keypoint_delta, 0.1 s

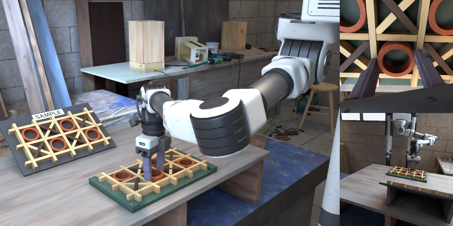R -41 472 908, 0 100 0, 52 0 85, 53. Base. Camera 515, 0 31 95, 100 -1 0

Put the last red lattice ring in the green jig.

R500501500492499487508499513 B500500500
